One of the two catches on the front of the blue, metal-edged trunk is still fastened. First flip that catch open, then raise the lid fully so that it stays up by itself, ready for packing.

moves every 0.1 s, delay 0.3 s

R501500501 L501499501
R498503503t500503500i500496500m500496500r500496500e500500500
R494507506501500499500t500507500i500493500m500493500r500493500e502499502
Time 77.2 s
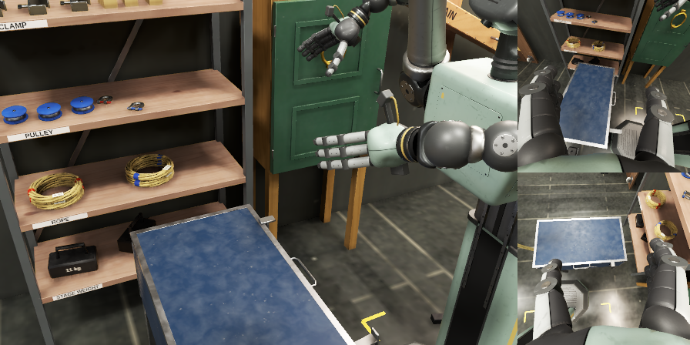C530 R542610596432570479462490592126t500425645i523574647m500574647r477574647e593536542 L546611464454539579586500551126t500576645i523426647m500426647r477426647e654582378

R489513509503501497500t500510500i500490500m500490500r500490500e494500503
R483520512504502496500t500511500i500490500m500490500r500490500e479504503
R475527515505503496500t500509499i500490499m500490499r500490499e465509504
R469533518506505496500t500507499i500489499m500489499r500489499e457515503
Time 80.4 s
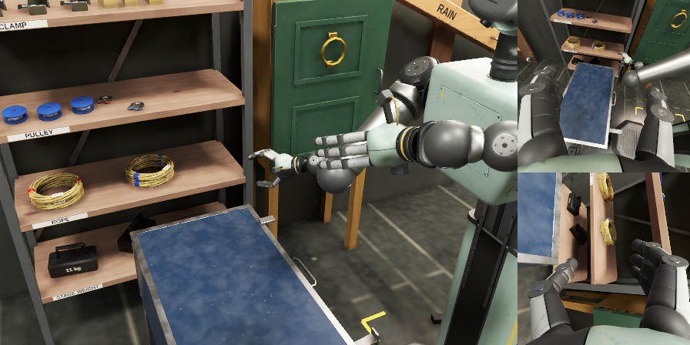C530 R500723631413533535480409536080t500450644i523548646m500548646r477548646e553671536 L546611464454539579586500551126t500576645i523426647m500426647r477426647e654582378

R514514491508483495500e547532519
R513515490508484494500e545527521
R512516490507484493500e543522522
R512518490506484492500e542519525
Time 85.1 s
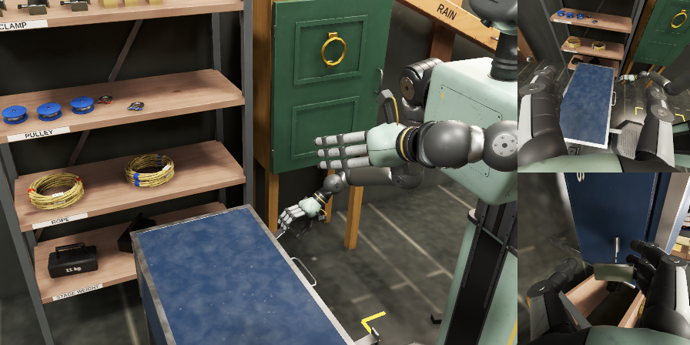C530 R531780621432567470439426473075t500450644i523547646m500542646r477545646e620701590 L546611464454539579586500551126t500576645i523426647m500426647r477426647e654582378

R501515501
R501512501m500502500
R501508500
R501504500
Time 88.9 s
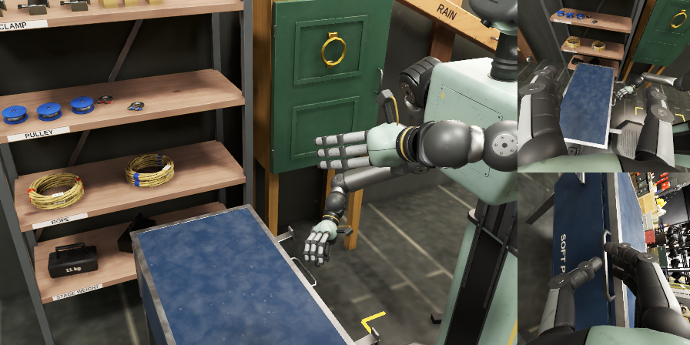C530 R546764558463541416453415479017t500486643i523508645m500520646r477520646e631694603 L546611464454539579586500551126t500576645i523426647m500426647r477426647e654582378

hold
hold
hold
hold
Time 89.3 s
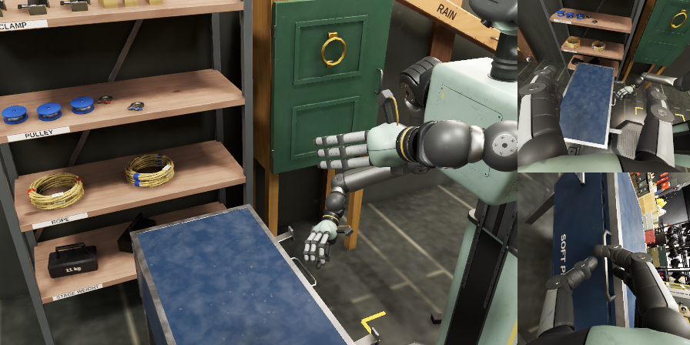C530 R546764558463541416453415479023t500481645i523495637m500521647r477520647e631694603 L546611464454539579586500551126t500576645i523426647m500426647r477426647e654582378

hold
hold
R501499500
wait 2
R500500500
R496503496e495500504
R492506493e490500506
R488508491e486502502
R486509491
R487509492
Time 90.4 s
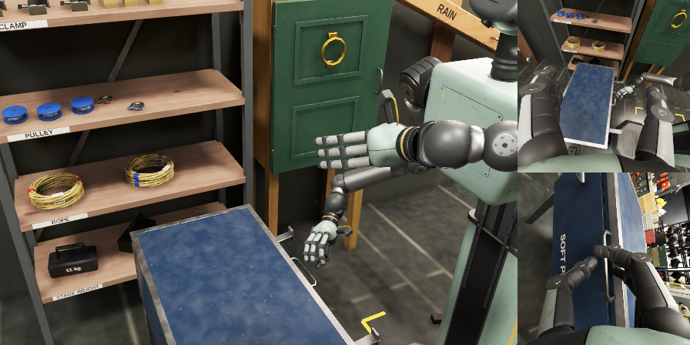C530 R546765557463541416453414479023t500481645i523494637m500521647r477520647e631694604 L546611464454539579586500551126t500576645i523426647m500426647r477426647e654582378

R490507494
R493505497
R495503499
hold
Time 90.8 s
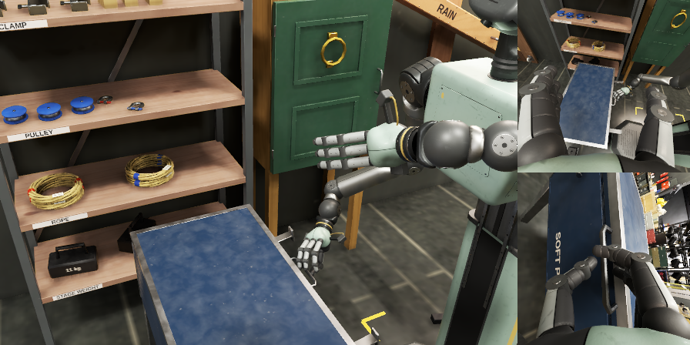C530 R540769553464541416453414479023t500481645i523494637m500521647r477520647e624696603 L546611464454539579586500551126t500576645i523426647m500426647r477426647e654582378

R497501499
hold
hold
Rt500501500i500515510m500498500r500502502
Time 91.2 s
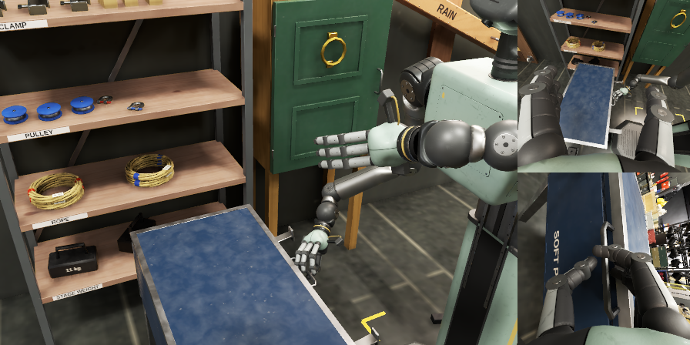C530 R539771553463541416453414479023t500481645i523494637m500521647r477517645e622696603 L547611465454539579586500551126t500576645i523426647m500426647r477426647e654582378

Rt500505500i500512510m500494500r500498502
hold
Rt500505500i500507506m500494499r500496500
Rt500505500i500507506m500494500r500494500
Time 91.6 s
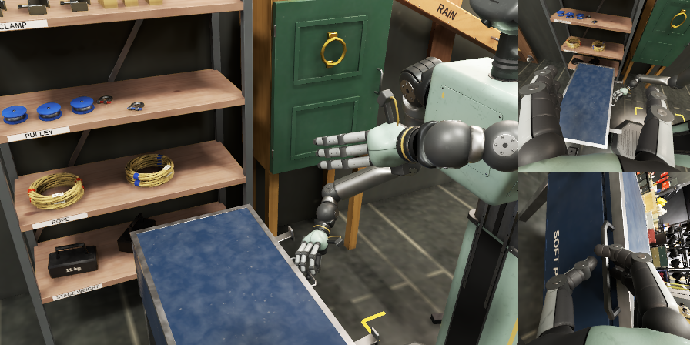C530 R539771553463541416453414479022t500481645i523497639m500521647r477516646e622696603 L546611464454539579586500551126t500576645i523426647m500426647r477426647e654582378

Rt500505500m500495500r500494500
Rt500505500m500495500r500495500
Rt500505500m500497500r500494500
Rt500505500m500500499r500495500
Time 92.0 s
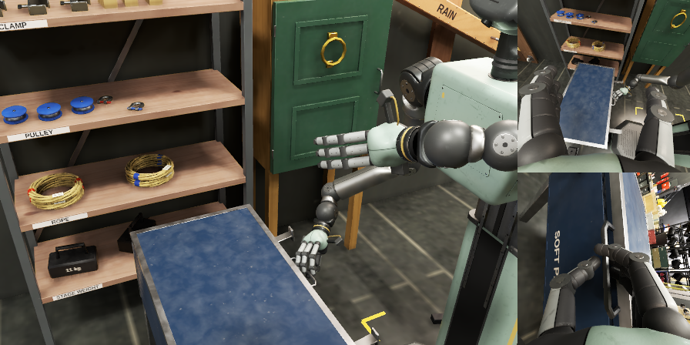C530 R539771553464541416453415479011t500486645i523496641m500514647r477513647e621696603 L546611465454539579586500551126t500576645i523426647m500426647r477426647e654582378

Rt500504498i500507504m500496499r500498499
R497500498500501501500t500513493i500502502m500490496r500494496
Rt500521487i500497499m500484494r500490494
Rt500523485i500495498m500483493r500489494
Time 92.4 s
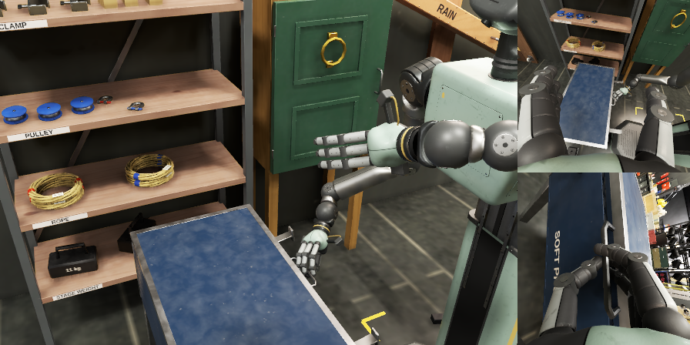C530 R539771553464541416452415479004t500491645i523496642m500513647r477506647e621696603 L546611464454539579586500551126t500576645i523426647m500426647r477426647e654582378

R498497499t500522487i500495498
R496491499t500520488
R495485498i500499500m500486494r500498500
R494476498t500521487m500487494
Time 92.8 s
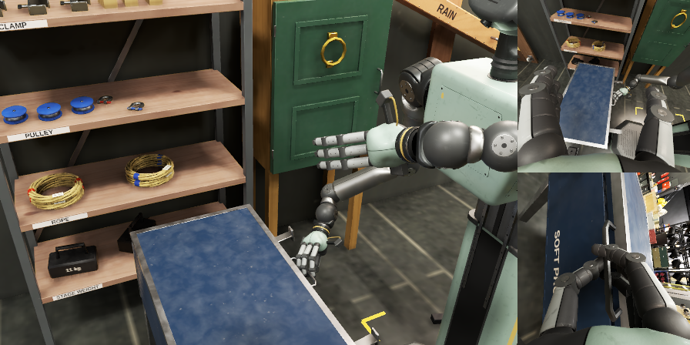C530 R538772552464541416453415479000t500496642i523492640m500509646r477496641e621696603 L546611464454539579586500551126t500576645i523426647m500426647r477426647e654582378

R494467497
R493456496t500526484
R491447496t500527484e512493510
R489434496e509492512
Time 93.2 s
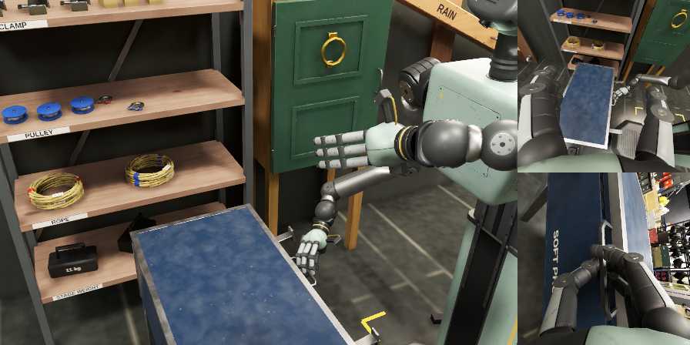C530 R538769552464542417451415478000t500491645i523490640m500504645r477493641e623696603 L545611465454540579586500551126t500576645i523426647m500426647r477426647e654582378

R486430495e505495508
R484433494499500502500e499494512
R482436493e493493518
R480436492e487495515
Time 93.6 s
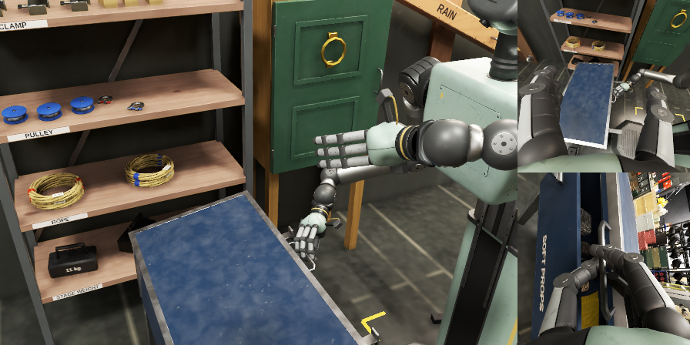C530 R535749551464542417452415478000t500491645i523490640m500504645r477493641e629694606 L546611465454540579586500551126t500576645i523426647m500426647r477426647e654582378

R477445489e481498509
R474446488e475495514
R472443487e470492519
R469442486
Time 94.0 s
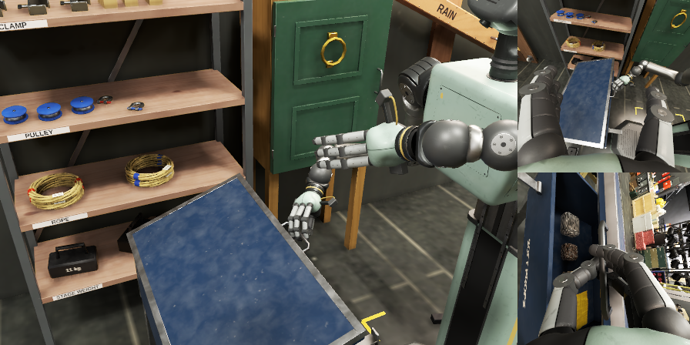C530 R529728549465543417451416478000t500491644i523489640m500503645r477493641e628691611 L546611465454540579586500551126t500576645i523426647m500426647r477426647e654582378

R466442485
R463444484
R461447483m500493496
R459449482i500504503
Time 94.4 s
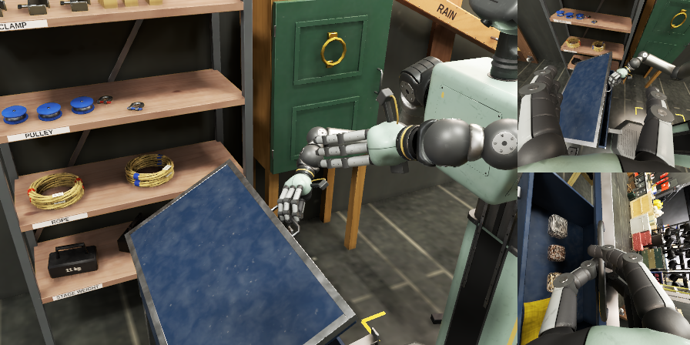C530 R520710544465542416451415478000t500490645i523488638m500503645r477493641e618689617 L546611465454540579586500551126t500576645i523426647m500426647r477426647e654582378

R456451481500502502500e445482509
R454453480e444478508
R452457480500503503500
R450460480m500492496
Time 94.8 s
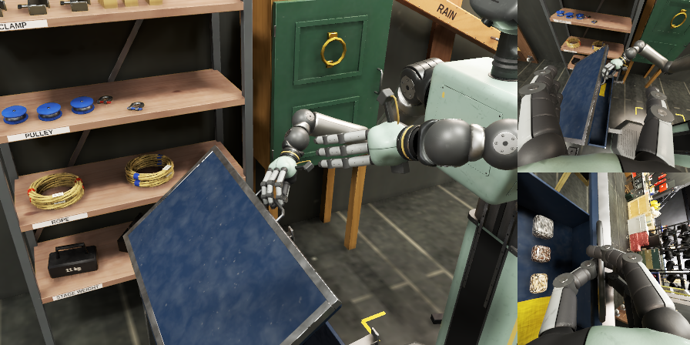C530 R507691538465541416452415478000t500490645i523486637m500503644r477493641e600686619 L547611465454540579586500551126t500576645i523426647m500426647r477426647e654582378

R448462479500503502500
R447465479500504502500
R446468479500504503500
R445472479
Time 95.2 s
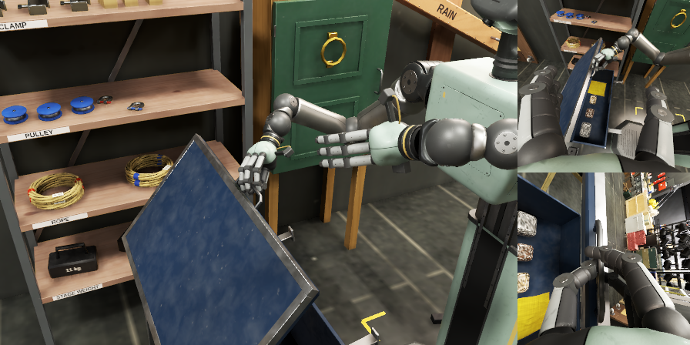C530 R491676531464541416453415478000t500491644i523484635m500504644r477493641e578678620 L547611465453539579586500551126t500576645i523426647m500426647r477426647e654582378

R444474478500504502500
R443477478500504502500
R442480478501504502500
R442484478501504502500
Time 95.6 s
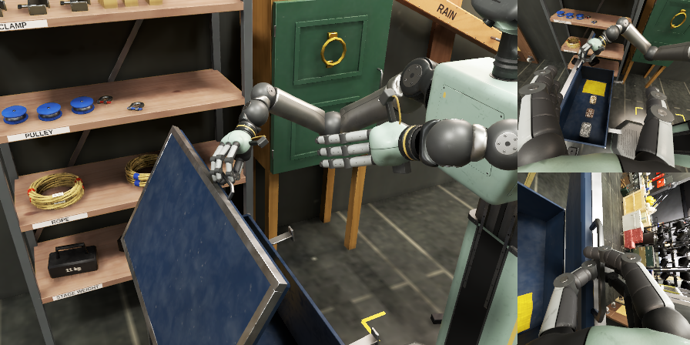C530 R475665524462541417454414478000t500492644i523483634m500505645r477493641e559670612 L547611465453539579586500551126t500576645i523426647m500426647r477426647e654582378

R443487478
R446490480501503502500
R450493482501504502500e476474464
R456496484m500488495r500499500e480476466
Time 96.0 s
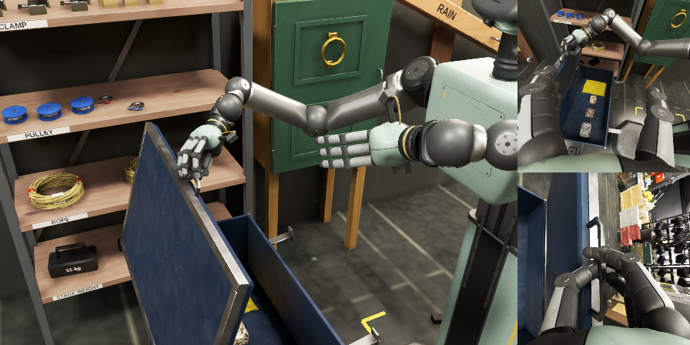C530 R453657515459541418454413479000t500494643i523482634m500506645r477493641e544660600 L547611465453539579586500551126t500576645i523426647m500426647r477426647e654582378

R461498486
R468500489
R473500491500503501500
R478501493
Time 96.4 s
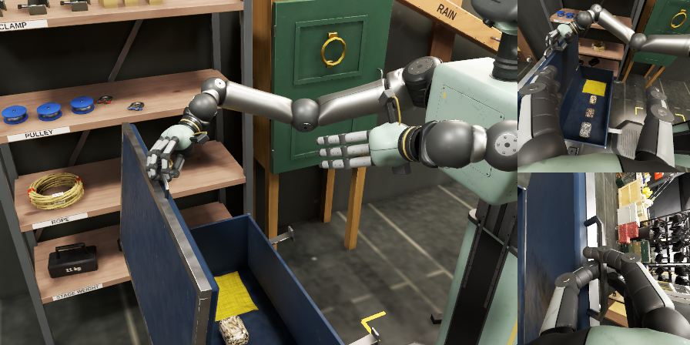C530 R436654507457541419455413480000t500495643i523482634m500507645r477493641e534649586 L547611464453539579586500551126t500576645i523426647m500426647r477426647e654582378

R481501495
R484501496
R486502497501502501500
hold
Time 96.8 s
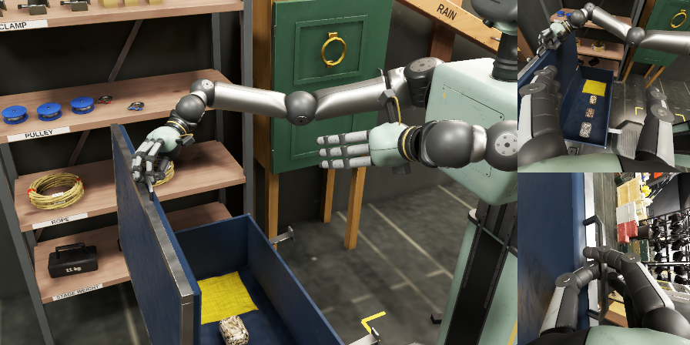C530 R429653504456541420455413480000t500495643i523482634m500507645r477492641e530640579 L547611464453539579586500551126t500576645i523426647m500426647r477426647e654582378

hold
hold
Rt500520488i500510507m500489495r500502500
R493501500t500506496i500519510m500498499r500512504
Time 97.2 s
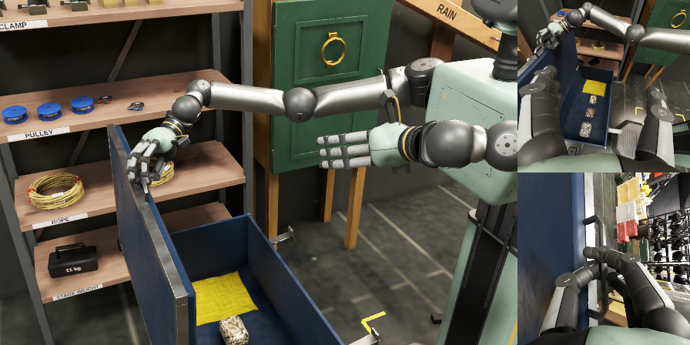C530 R426653503456541420456413480000t500495643i523482634m500507645r477492641e528637576 L547611464453539579586500551126t500576645i523426647m500426647r477426647e654582378

R493501501t500489500i500533512m500509500r500522505
R493500502t500483502i500532512m500512501r500519505
R494499503i500536513r500518503
R495496503i500537514
R496496503i500540514
R497496503t500495500i500542513
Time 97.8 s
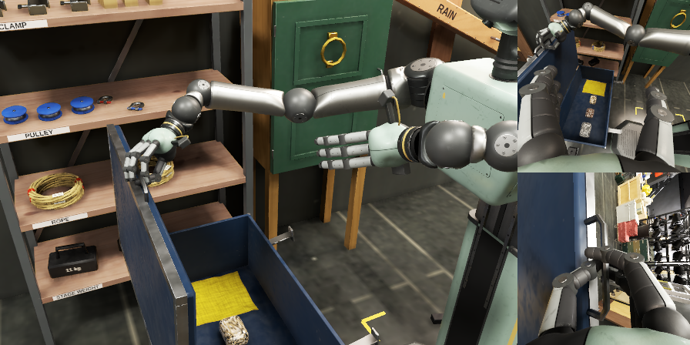C530 R427654503456541420456413479001t500492643i523485633m500511645r477506644e528637577 L547611464453539579586500551126t500576645i523426647m500426647r477426647e654582378

R498495505t500496500i500543512
R501492509t500494501i500546511
R506488514i500551510
R512486517499502500500t500492502i500555508
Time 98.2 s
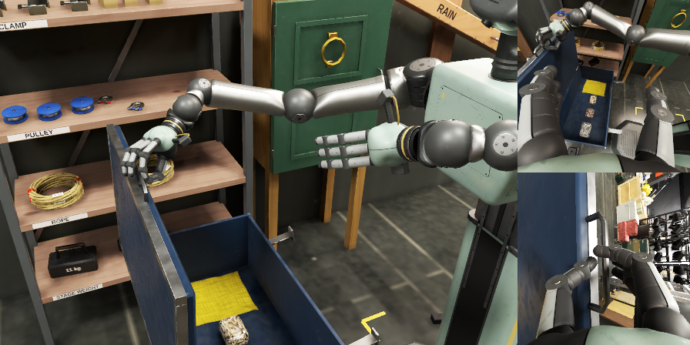C530 R427654505456541420456413479020t500481644i523496636m500519646r477519646e529638578 L546611465454539579586500551126t500576645i523426647m500426647r477426647e654582378

R522500512502505500500t500499501i500518503e513530513 L502499502
R527505509504509502500t500501500i500485500e520544512 L502499500
R529511504506512504500t500503500i500476500
R529518498506513504500i500478499
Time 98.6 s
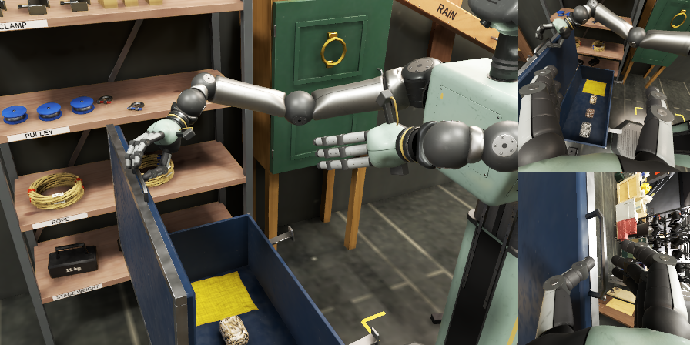C530 R429651510455541421456413480025t500477645i523541648m500520646r477520647e531642584 L546611464454539579586500551126t500576645i523426647m500426647r477426647e654582378

R522525495506513504500
R513530495506513504500i500493499
R501530493506513504500
R490527491506513504500
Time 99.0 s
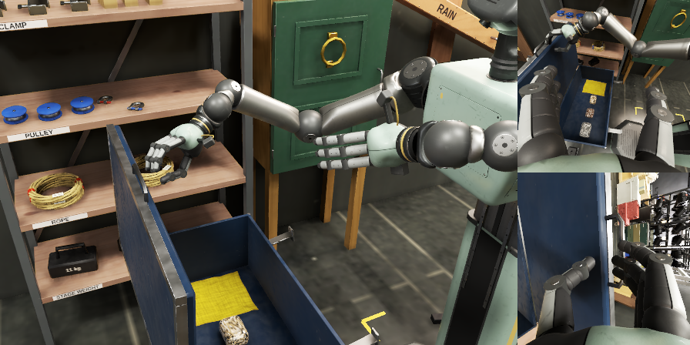C530 R440656512440545433456412480024t500478645i523527648m500520646r477520647e541661590 L546611464454539579586500551126t500576645i523426647m500426647r477426647e655582378

R480518489505511503500
R474509487503507502500
R470502487502504502500
R464504486m500505502r500508503
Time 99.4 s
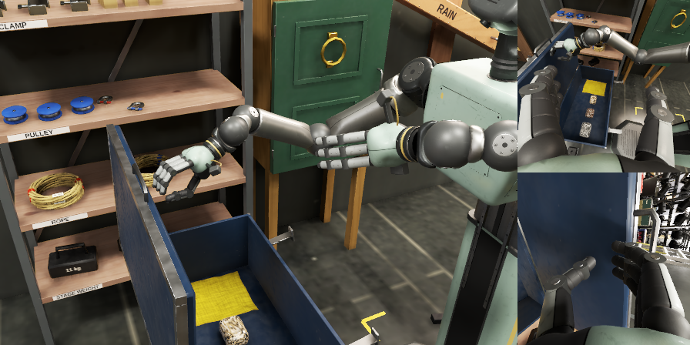C530 R441669510426547451457412481023t500479645i523520647m500520646r477520647e547671589 L546611464454539579586500551126t500576645i523426647m500426647r477426647e654582378

R458507484i500506502m500508504r500512505
R459508483i500507503m500510505r500515506
R464509485i500508503m500512505r500517506 L494502499
R470508488i500508503m500513505r500518506
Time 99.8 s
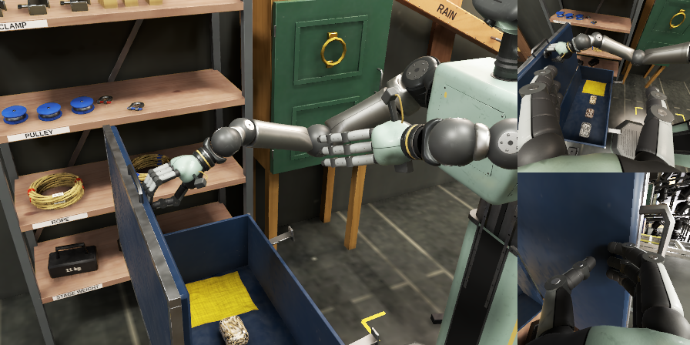C530 R432670506422546458458411481016t500479645i523515644m500513643r477510643e543667581 L548610465453539579586500551126t500576645i523426647m500426647r477426647e654582378

R476506490i500508503m500513505r500519506
R481505493i500508503m500513505r500519506
R484503494r500520506
R486502495m500513504r500521505
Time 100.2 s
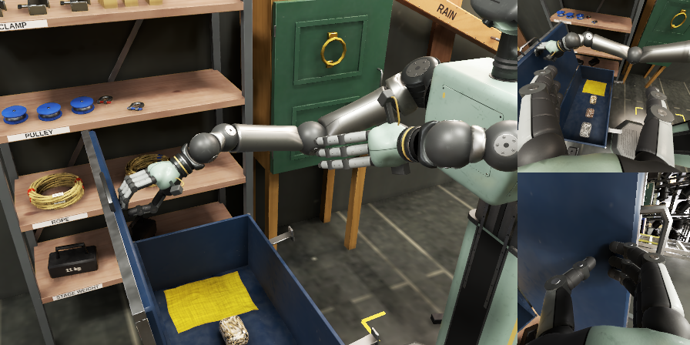C530 R419672500422546458458411481019t500479645i523518646m500516645r477513644e537660572 L547611464454539579586500551126t500576645i523426647m500426647r477426647e654582378

R489502496i500507502m500514504r500522505
R489502496r500523505
Rm500515504r500525506
Ri500508502m500516504r500526506
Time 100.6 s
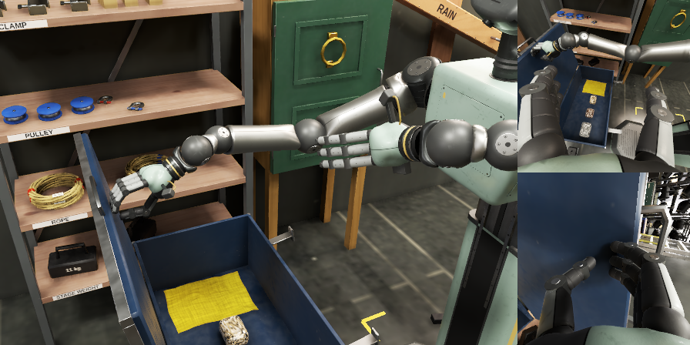C530 R415672499422546459458411481020t500479645i523519646m500517646r477514645e536657568 L547611465453539579586500551126t500576645i523426647m500426647r477426647e654582378

Rr500527506
R492501498t500496500i500512502m500521504r500532505
R496499499t500493500i500516502m500526504r500538504
R504495503t500490500i500520501m500530502r500542502
R513488506t500488500i500522499m500533500r500546499
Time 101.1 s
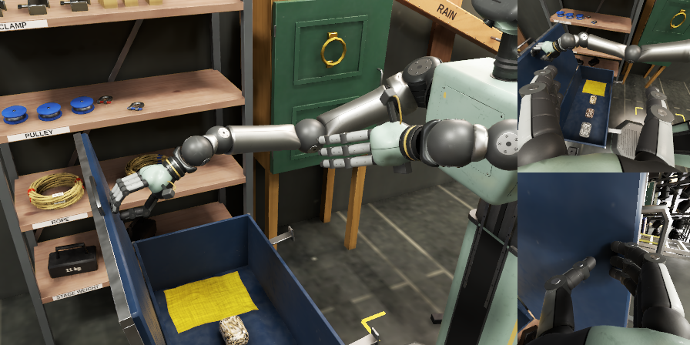C530 R416673499422546459458411481021t500479645i523520647m500518646r477515645e536657568 L547611465453539579586500551126t500576645i523426647m500426647r477426647e654582378

R526485511t500488500i500513498m500531497r500544495e508511522
R538483516t500487500i500505499m500510498r500533492e512514528
R544482520i500499500m500494500r500492500 L504498502
R546481522m500487500r500477503 L504498502
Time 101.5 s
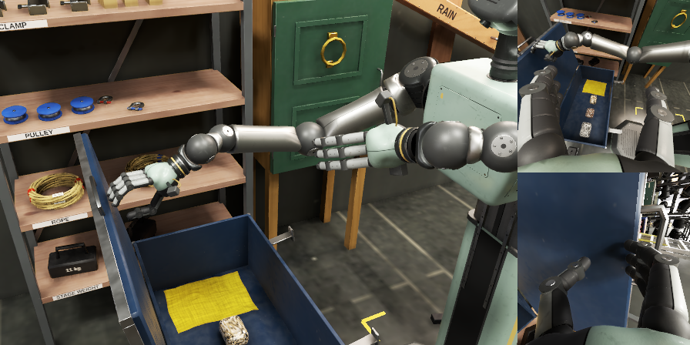C530 R420671500422546458457411481060t500469645i523540647m500547648r477552648e537661572 L545612464454539579586499551126t500576645i523426647m500426647r477426647e654582378

R540485520m500489500r500474504
R531488515r500484501
R521492509m500497500
R515493506
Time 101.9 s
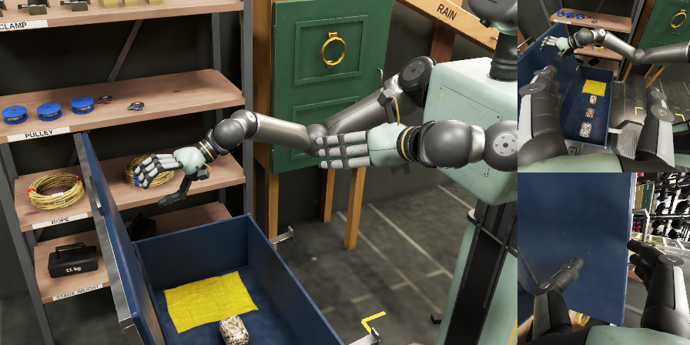C530 R438664509422546458458411481069t500459645i523542647m500545647r477552646e544668584 L547611465454539579586500551126t500576645i523426647m500426647r477426647e655582378

R510496504
R506497503
L502499502
hold
